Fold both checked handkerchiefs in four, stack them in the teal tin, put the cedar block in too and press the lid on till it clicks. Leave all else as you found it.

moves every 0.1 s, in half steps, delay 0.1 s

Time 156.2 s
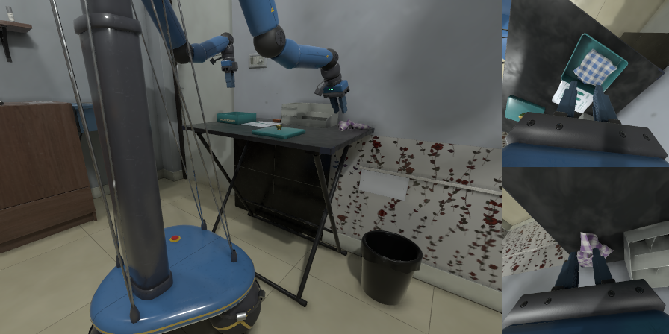C518 R603526518544587522439511579034e517465453 L477498597508600497533500594031e429462535

R514556510494510486500
R514544508
R513534504
R515526500
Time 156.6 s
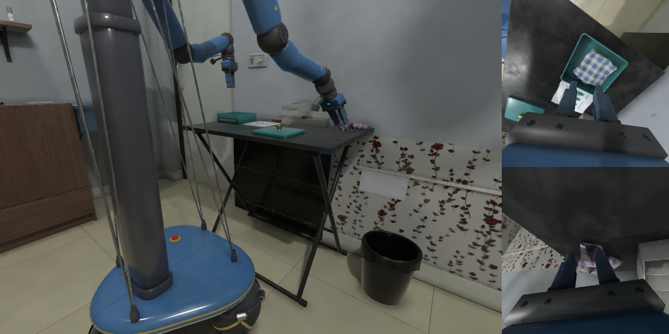C518 R606538521553584515446519582035e520462460 L477498597508600497533500594031e429462535

R512522501
R508514502
R506508502500500500489
hold
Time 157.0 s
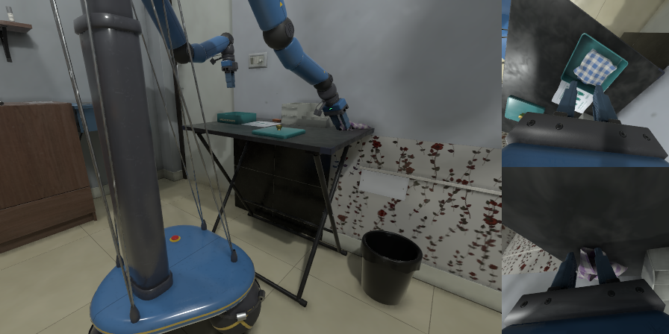C518 R609542521553584515446519582035e525458463 L477498597508600497533500594031e429462535

hold
R499500498
hold
hold
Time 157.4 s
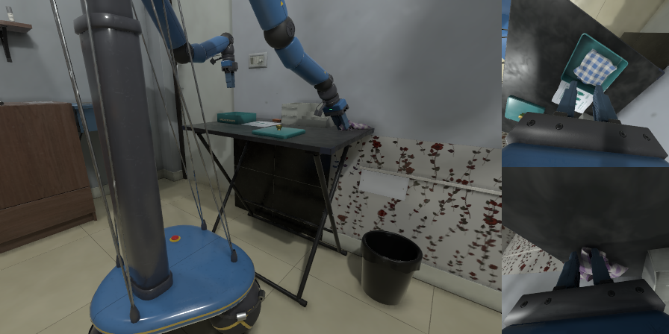C518 R609543521553584516446519582024e525457464 L477498597508600497533500594031e429462535

R500500500500500500490
R500500500500500500490
R500500500500500500497
hold
hold
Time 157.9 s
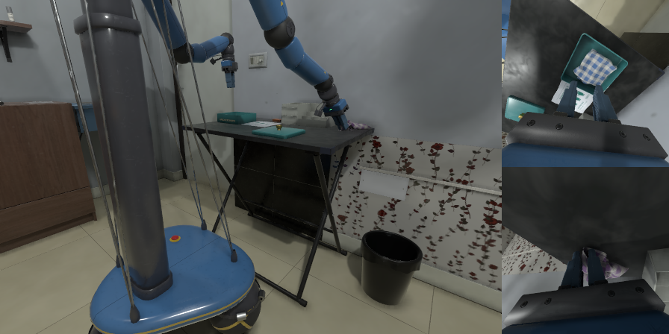C518 R609543521553584515446519582014e525457464 L477498597508600497533500594031e429462535

hold
hold
hold
R500498500500500500494
R500498500500500500494
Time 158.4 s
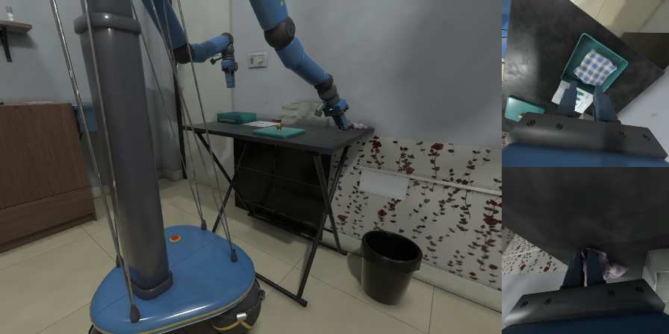C518 R609543521553584515446519582011e525457464 L477498597508600497533500594031e429462535

R500498500
R502496499
hold
hold
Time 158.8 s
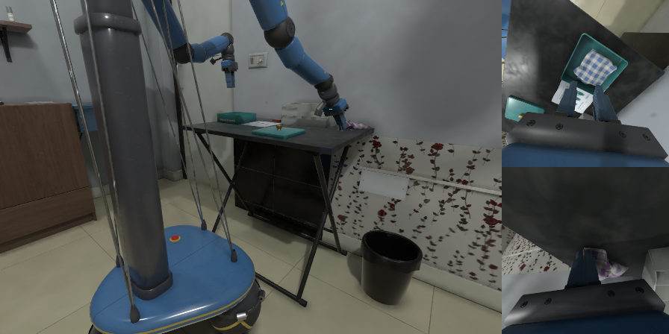C518 R609542521553584515446519582002e526457464 L477498597508600497533500594031e429462535

hold
hold
R499484502501498502500
R499468502503496505500
R497444503504494507500
